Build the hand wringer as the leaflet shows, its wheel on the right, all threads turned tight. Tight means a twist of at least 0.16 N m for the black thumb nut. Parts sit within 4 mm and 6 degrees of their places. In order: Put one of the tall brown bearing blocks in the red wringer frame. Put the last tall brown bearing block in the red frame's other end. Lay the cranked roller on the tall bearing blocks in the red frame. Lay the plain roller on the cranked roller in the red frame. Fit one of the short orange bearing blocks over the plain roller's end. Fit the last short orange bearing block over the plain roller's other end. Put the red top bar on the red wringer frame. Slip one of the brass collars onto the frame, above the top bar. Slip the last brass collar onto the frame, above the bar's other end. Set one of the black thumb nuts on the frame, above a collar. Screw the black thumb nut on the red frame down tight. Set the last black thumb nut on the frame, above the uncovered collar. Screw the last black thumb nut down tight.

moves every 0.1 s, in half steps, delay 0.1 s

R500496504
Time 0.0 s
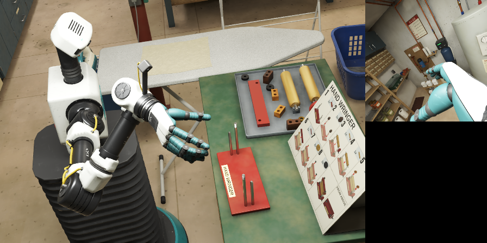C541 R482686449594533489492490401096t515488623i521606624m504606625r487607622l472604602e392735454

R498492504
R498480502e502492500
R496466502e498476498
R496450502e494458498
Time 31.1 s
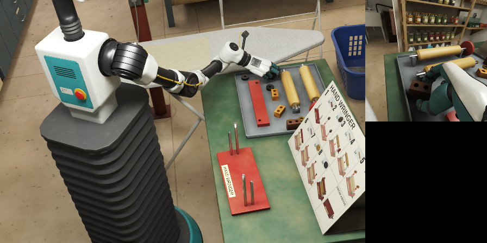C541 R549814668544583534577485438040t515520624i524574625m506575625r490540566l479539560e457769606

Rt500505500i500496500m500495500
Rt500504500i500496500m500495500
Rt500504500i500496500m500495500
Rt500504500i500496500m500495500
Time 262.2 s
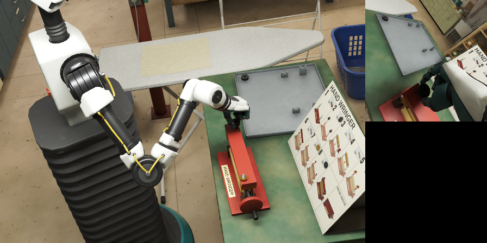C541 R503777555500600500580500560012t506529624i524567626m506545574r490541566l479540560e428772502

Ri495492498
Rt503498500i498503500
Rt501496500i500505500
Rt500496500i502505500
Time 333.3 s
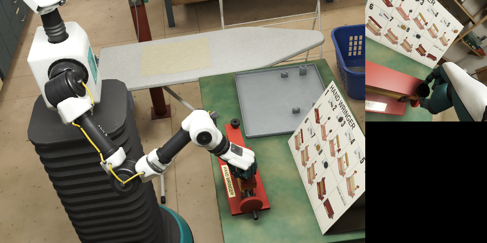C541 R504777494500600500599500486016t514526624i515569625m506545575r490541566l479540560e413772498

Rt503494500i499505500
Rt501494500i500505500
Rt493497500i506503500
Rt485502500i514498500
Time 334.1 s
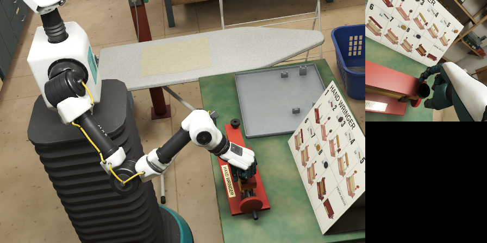C541 R504777494500600500599500486010t495529624i534564625m506545575r490541566l479540560e413772499

Rt508511499i493490497
Rt509505500i494492498
Ri494493498
Rt509502500i494494498
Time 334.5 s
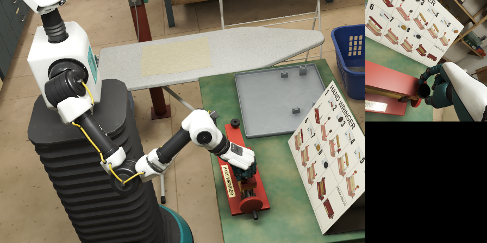C541 R504777494500600500599500486005t499534624i531563625m506545575r490541566l479540560e413772499

Rt510503499i493495498
Rt511503499i492495498
Rt511504498i491494497
Rt512505498i491493498
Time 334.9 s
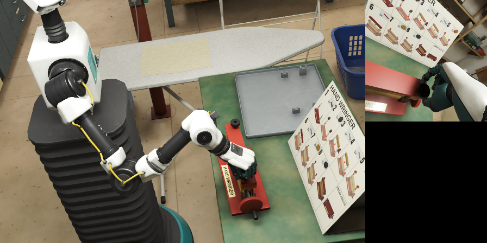C541 R504777494500600500599500486011t505530624i525567625m506545575r490541566l479540560e413772498

Rt511506498i492492498
Rt509508498
Rt505498500i497502500
Rt502495500i498504500
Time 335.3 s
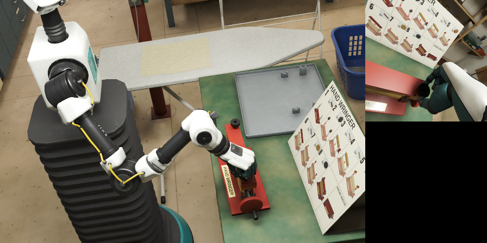C541 R504777494500600500599500486016t515526624i515569625m506545575r490541566l479540560e413772498

Rt501494500i499506500
Rt496495500i503504500
Rt488499500i511500500
Rt481505500i517494500
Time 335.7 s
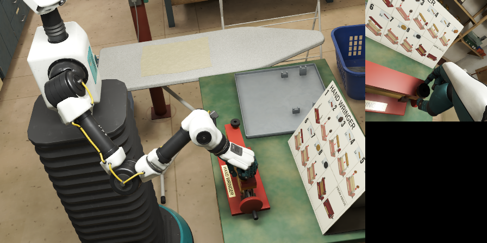C541 R504777494500600500599500486024t511520624i518574626m506545575r490541566l479540560e413772499

Rt482510500i517491500
Rt490510499i509491499
Rt500511500i500490499
Rt507511500i494489498
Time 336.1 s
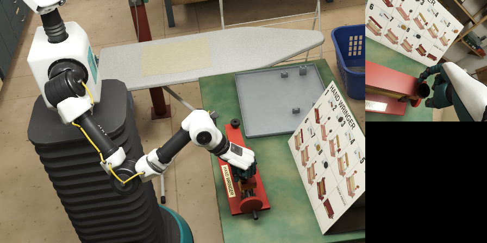C541 R504777494500600500599500486008t495531624i534563625m506545575r490541566l479540560e413772499

Rt509510500i494490498
Rt508504500i495493498
Rt508502499i494495498
Rt509502499i493496498
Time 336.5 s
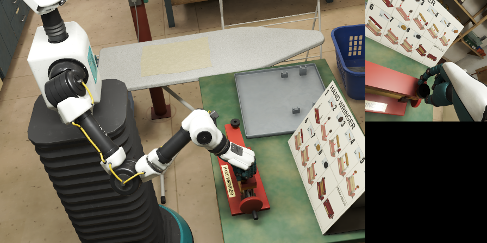C541 R504777494500600500599500486004t499534624i531562625m506545575r490541566l479540560e413772499

Rt511502499i492496498
Rt512503498i492495497
Rt512504498i491494498
Rt512506498i492493498
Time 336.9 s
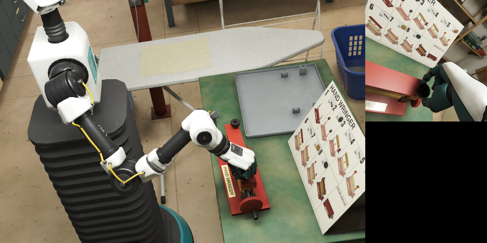C541 R504777494500600500599500486013t507528624i522567625m506545575r490541566l479540560e413772498

Rt510508498i494492498
Rt508509498
Rt504497500i498503500
Rt502494500i499506500
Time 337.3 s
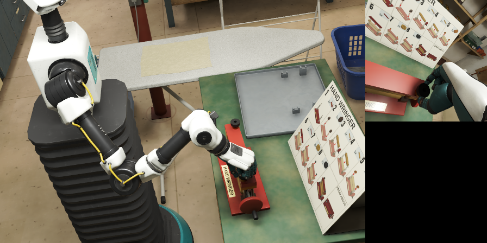C541 R504777494500600500599500486017t515525624i515569625m506545575r490541566l479540560e413772498

Rt499495500i500506500
Rt491497500i507503500
Rt483503500i515497500
Rt480508500i518492500
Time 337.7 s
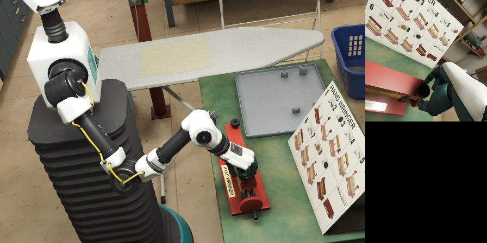C541 R504777494500600500599500486023t508521624i522573625m506545575r490541566l479540560e413772499

Rt486510500i513490500
Rt496511499i504490499
Rt505512499i496490498
Rt509511499i493490498
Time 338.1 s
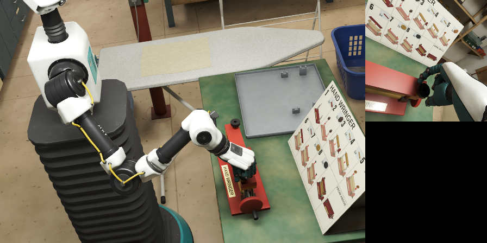C541 R504777494500600500599500486005t496534624i533562625m506545575r490541566l479540560e413772499

Rt508504500i494492498
Rt509503500i495493498
Rt509502500i494494498
Rt511502499i493495497
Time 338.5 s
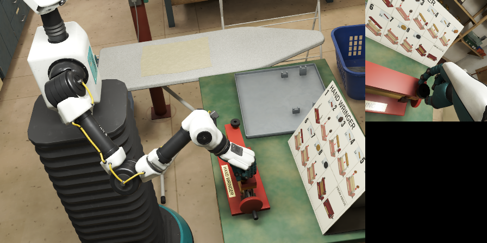C541 R504777494500600500599500486006t499533624i530563625m506545575r490541566l479540560e413772498

Rt512503499i491495498
Rt513504498i491495497
Rt513505498i491493498
Rt512507498i493492498
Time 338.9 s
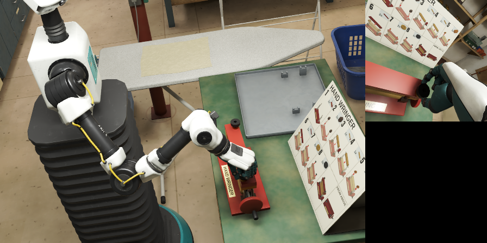C541 R504777494500600500599500486014t508527624i520568625m506545575r490541566l479540560e413772498

Rt510508498
Rt505497500i498502500
Rt503494500i499505500
Rt501494500i499505500
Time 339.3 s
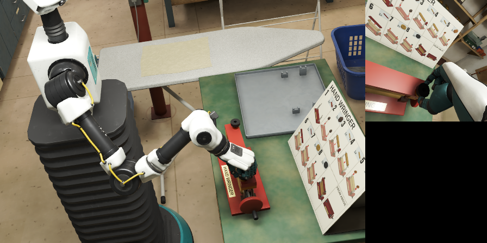C541 R504777494500600500599500486019t515524624i515571625m506545575r490541566l479540560e413772498

Rt495496500i504503500
Rt486501500i512499500
R498498501t481507500i518493500
Rt483510500i516491500
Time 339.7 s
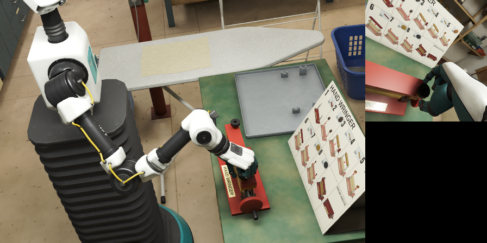C541 R504777494500600500599500486021t503522624i526572626m506545575r490541566l479540560e413772499

Rt492510500i508490499
Rt502511500i499490499
Rt508511499i494489498
Rt509507500i493492498
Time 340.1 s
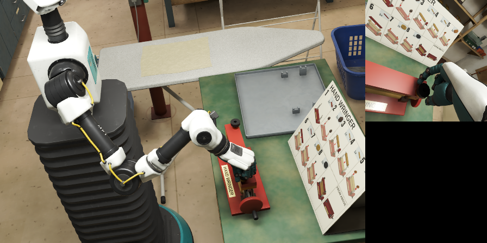C541 R504777494500600500599500486004t498535624i533562625m506545575r490541566l479540560e413772499

hold
Rt508503500i495494498
Ri495494498
Rt509503499i494494498
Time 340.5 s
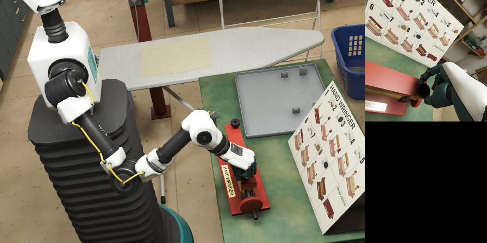C541 R504777494500600500599500486006t500533624i530563626m506545575r490541566l479540560e413772498

Rt509503499i493494498
Rt509504498i493494497
Rt509505498i494494497
Ri495493497
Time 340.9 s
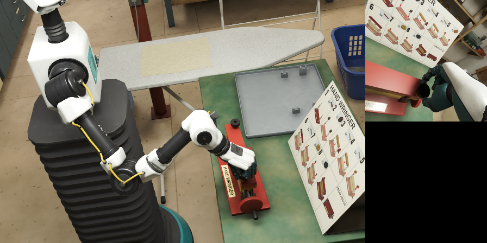C541 R504778494500600500599500486012t506529624i524567625m506545575r490541566l479540560e413772498

Rt501497500i497502500
Rt499495500i500503500
Rt498494500i501505500
Rt496496500i503503500
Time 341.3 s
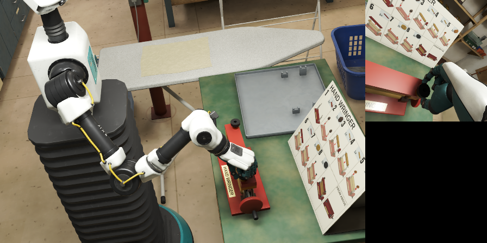C541 R504777494500600500599500486018t506524624i523571625m506545575r490541566l479540560e413772498

Rt493500500i506499500
Rt490504500i510495500
Rt490507500i510493500
Rt495508500i506493500
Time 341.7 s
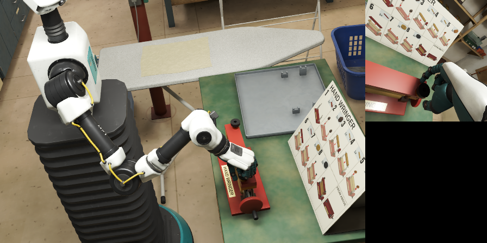C541 R504777494500600500599500486016t496526624i533568625m506545575r490541566l479540560e413772498

Rt501509500i499492499
Rt507510500i494490498
Rt509510500i493490498
Rt508505500i494492498
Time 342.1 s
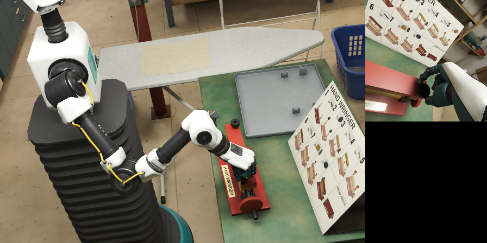C541 R504777494500600500599500486004t498534624i532562625m506545575r490541566l479540560e413772499

Ri495493498
Rt507504500
Rt507504500
hold
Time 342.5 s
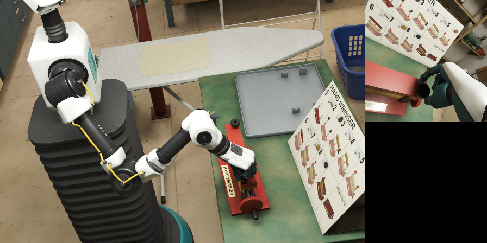C541 R504777494500600500599500486006t499533624i531563626m506545575r490541566l479540560e413772498

hold
Rt506504500i495493498
hold
hold
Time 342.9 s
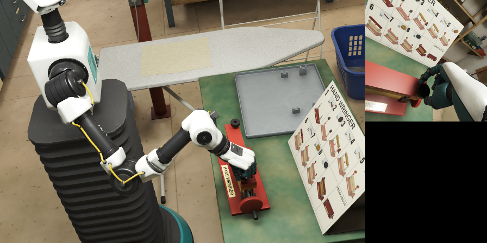C541 R504777494500600500599500486008t500532624i530564626m506545575r490541566l479540560e413772498

Rt503505499i497493498
Rt499500500i501498499
Rt495496499i503502499
Rt497495500i502503500
Rt502492500i496506500
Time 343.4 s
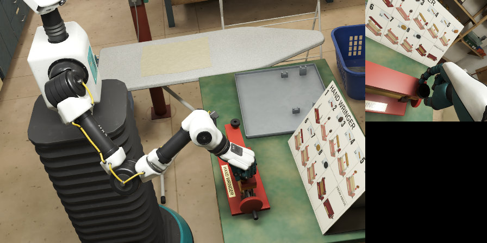C541 R504777494500600500599500486010t498530624i532566625m506545575r490541566l479540560e413772498

Rt511492500i490507500
Rt515493500i485506500
Rt499500500i501500500
Rt501500500i499500500m500499500
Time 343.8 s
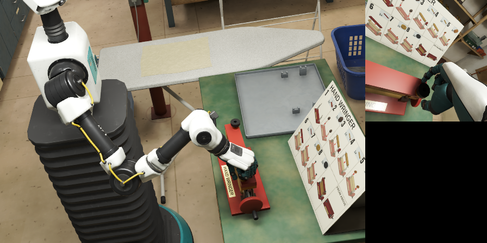C541 R504777494500600500599500486022t507522624i522573625m506545575r490541566l479540560e413772498

Rt507498500i495501500m500498499r500499500l500499500
hold
Rt507507500i494498500
Rt502505500i498496500
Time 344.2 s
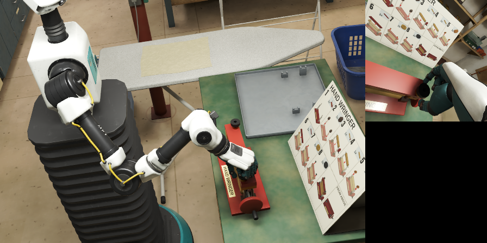C541 R504777494500600500599500486024t514520624i516574626m506543574r490540566l479539560e413772499

Ri499495500
Rt500499500i500494500
Rt500501500i500497500
Rt501506499i501494498m500500498r500500498l500500498
Rm500500497r500500497l501500497
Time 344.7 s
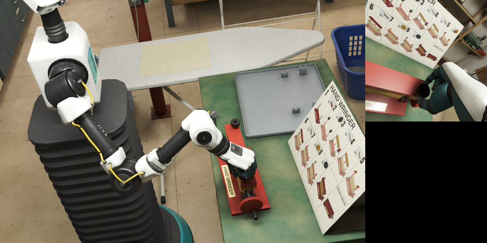C541 R504777494500600500599500486017t515525624i515570626m506543574r490540566l479539560e413772499

Rt501507499i501493499m500500497r500500497
Rt500506499i500493499m500500497r500500497l501500497
Rm500500497r500500497
Rm500500497r500500497l500500498
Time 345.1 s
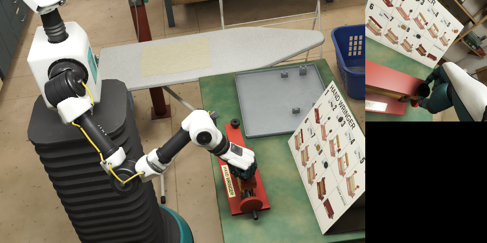C541 R504777494500600500599500486015t515526624i515570626m507543570r490540562l479539556e413772499

hold
Rt501504499i501495499m500501498r500501499l500501499
Rm500501499
hold
Rm500500501
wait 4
Rt500504499i500496499m500500501r500500501l500500501
Rt500496500i500504500m500500502r500500502l500500502
Rt499495500i501505500m500500503r500500503
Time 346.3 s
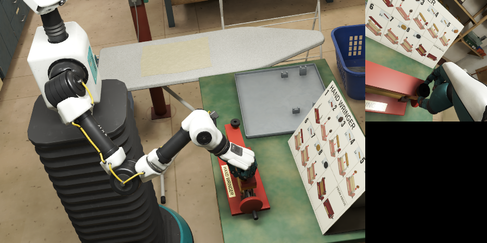C541 R504777494500600500599500486017t515525624i515571625m507544569r491541561l479540555e413772499

Rt493497500i507503500m500500503r500500503l500500502
Rt486502500i513498500m500500503l500500502
Rt483507500i517493500r500500502
Rt487510500i513491500m500500502l501500502
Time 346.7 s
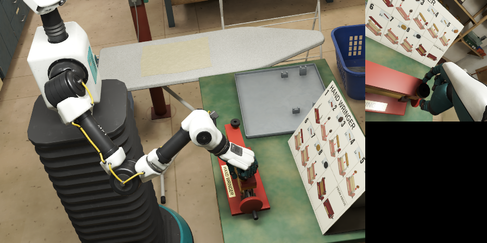C541 R504777494500600500599500486018t502524624i528571626m507544572r491541564l478540558e413772499

Rt494509500i505491500r500500502
Rt502509500i498491499
Rt506509500i494492499m500501501
Rt507505500
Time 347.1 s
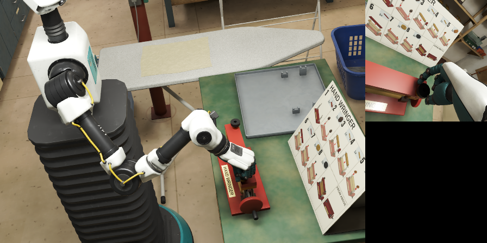C541 R504777494500600500599500486004t497534624i533562626m507544574r491540566l479540559e413772499

Rt506502500i495496499l500500501
Rt507501500i495497499m500500501r500500501
Rt509501499i494497498
Rt510501499i493498498
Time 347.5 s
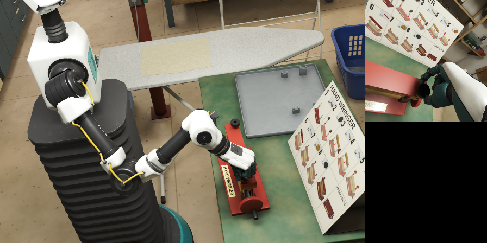C541 R504777494500600500599500486007t501532624i528565626m507544575r491540567l479540560e413772498

Rt511501499i491497498
Rt512502499i491497499
Rt511504499i492495499
Rt509506498
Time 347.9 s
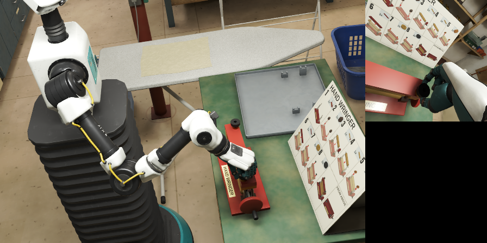C541 R504778494500600500599500486014t510527624i519569626m507544575r491541567l479540560e413772498

Rt505499500i496501500
Rt504496500i498504500
Rt502495500i498505500
Rt497496500i503504500
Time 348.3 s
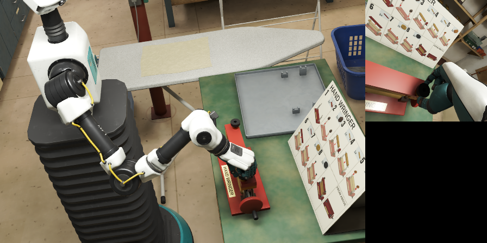C541 R504777494500600500599500486020t517523625i514572626m507544575r491541567l479540560e413772499

Rt488500500i511501500
R498498501t481505500i517495500
Rt482509500i517491500
Rt490510499i510491499
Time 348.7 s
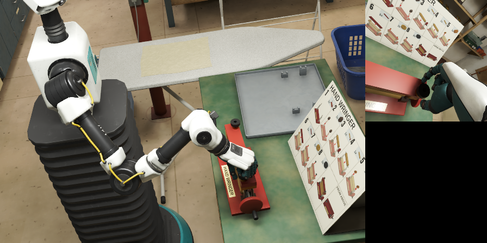C541 R504777494500600500599500486016t499526625i531570626m507544575r491541567l479540560e413772498

Rt499510500i501491499
Rt505509500i495492499
Rt506508500i494492499
Rt506503500i495495499
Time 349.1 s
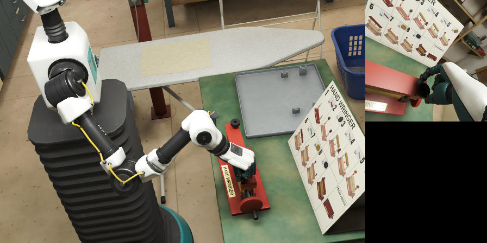C541 R504777494500600500599500486003t498535624i532562626m507544575r491541567l479540560e413772499

Rt507501500i496496499
Rt508500499i494498498
Rt510500499i493498498
Rt511501499i491498498
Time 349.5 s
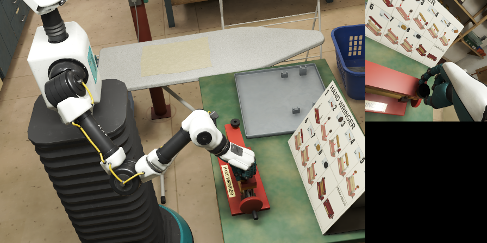C541 R504778494500600500599500486008t501532624i528565626m507544575r491541567l479540560e413772498

Rt512502499i491497499
Rt512504499i492496499
Rt511506499i494495499
Ri496494499
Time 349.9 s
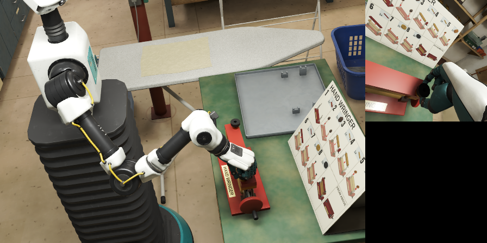C541 R504778494500600500599500486015t512527624i517569626m507544575r491541567l479540560e413772498

Rt505497500i497503500
Rt504494500i498506500
Rt500495500i500505500
Rt492498500i508502500
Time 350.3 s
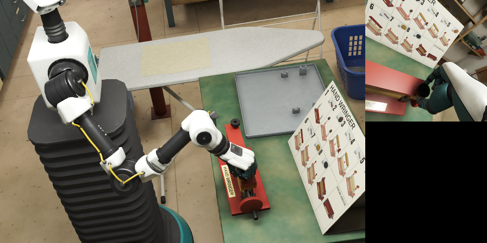C541 R504777494500600500599500486022t517522625i514574626m507544575r491541567l479540560e413772498

Rt483503500i515497500
Rt481508500i518492500
Rt487510499i513491499
Rt496510499i504491499
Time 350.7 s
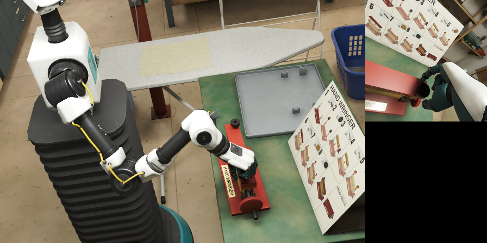C541 R504777494500600500599500486013t496528625i533567626m507544575r491541567l479540560e413772498

Rt503509500i497492499
Rt506508500i494492499
Rt506504500i495495499
Rt506502500i496496499
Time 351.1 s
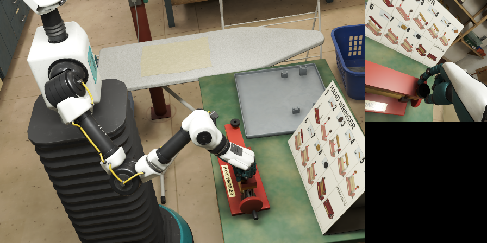C541 R504777494500600500599500486003t498535624i531562625m507544575r491541567l479540560e413772499

Rt507501500i495497499
Rt509500500i493498499
Rt511500499i492499498
Rt513500499i491498498
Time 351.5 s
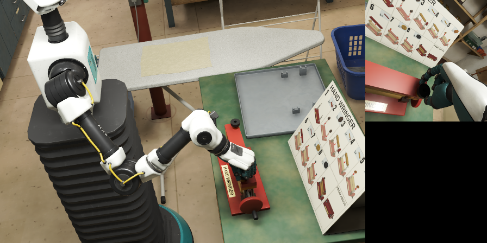C541 R504778494500600500599500486008t501532624i526565626m507544575r491541567l479540560e413772498

Rt514502499i491497499
Rt514503499i491496499
Rt513504499
Rt509497501i496502500
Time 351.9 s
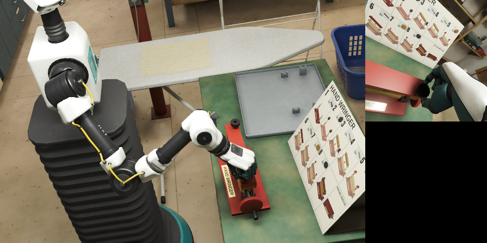C541 R504778494500600499599500486013t509529623i516568626m507544575r491541567l479540560e413772498

Rt507493501i499506500
Rt505493501i499506500
Rt497496500i505504500
Rt487501500i512499500
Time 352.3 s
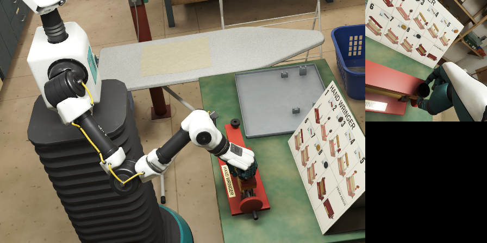C541 R504777494500600500599500486022t515522624i515574625m507544575r491541567l479540560e413772499

Rt481506500i518494500
Rt483509500i516491500
Rt492510500i508491500
Rt501510499i500491499
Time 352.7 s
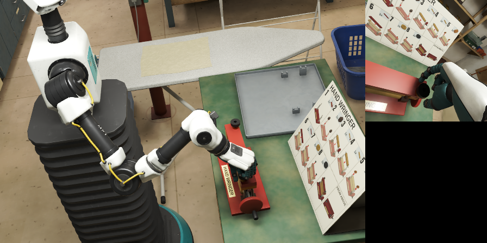C541 R504777494500600500599500486011t495529624i534566626m507544575r491541567l479540560e413772498

Rt507510500i495491499
Rt507506500i494494499
Rt506503500
Rt507502500i495496499
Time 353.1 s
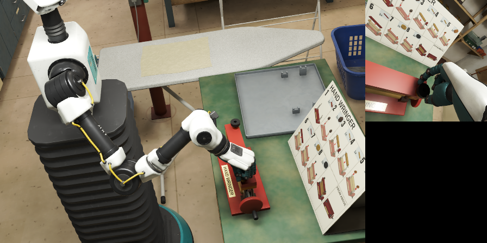C541 R504777494500600500599500486004t498534624i532563626m507544575r491541567l479540560e413772499

Rt509501499i494497498
Rt511500499i492498498
Rt512501499i491498498
Rt513502500i491497499
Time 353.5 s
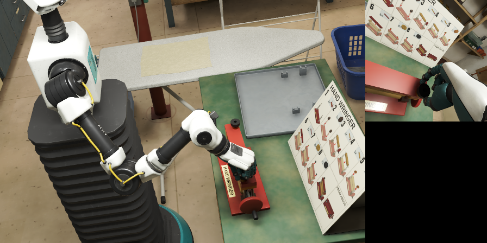C541 R504778494500600500599500486010t503530623i525567626m507544575r491541567l479540560e413772498

Rt513503500i491496499
Rt513504499
Rt510504499
Rt508500500i499499500
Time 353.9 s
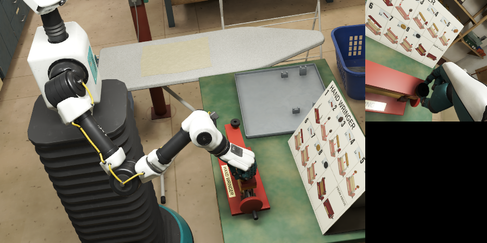C541 R504778493500600499599500486012t510529623i515568626m507544575r491541567l479540560e413772498

Rt507494501i499504500
Rt507492501i499506500
Rt504495500i499505500
hold
